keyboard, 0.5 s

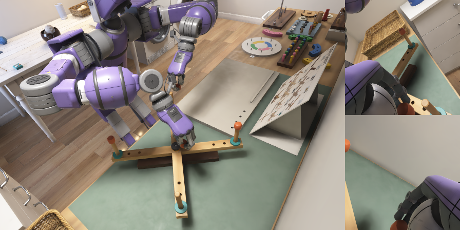R -20 553 443, 0 100 -1, 68 -1 -74, 17, tips 15 31 124, 23 62 125, 6 64 125, -10 42 56. L -32 524 707, 1 100 1, 52 -1 85, 17, tips 15 -32 124, 24 -64 125, 6 -64 125, -10 -43 56. Base. Camera 736, -7 70 71, 99 10 0

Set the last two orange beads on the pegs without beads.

R> a14 r37 s111 x15 L> a27 r23 w1 e5 x15 thumb -1 4 2 index 0 -1 0 middle 0 -1 1
